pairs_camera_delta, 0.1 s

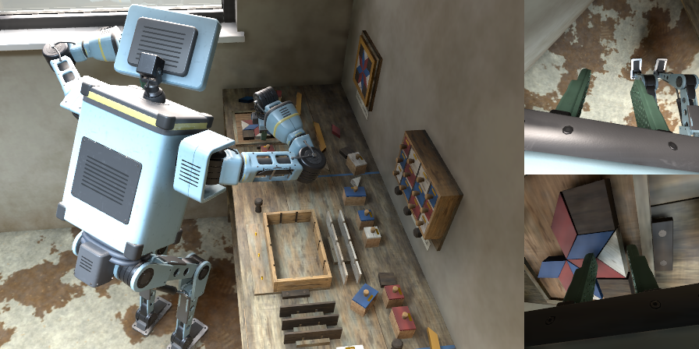R 3 -166 1923, -5 51 86, 10 86 -50, 37. L -466 -351 1991, -2 74 67, 69 49 -53, 49. Base. Camera 1211, 2 -74 -68

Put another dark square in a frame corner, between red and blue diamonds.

R: position x=+1 y=-19 z=-18 rotation rx=+0.0 ry=+0.2 rz=+0.2 | L: position x=+0 y=+0 z=+0 | base forward=+0 left=+0 turn_left=+0.0
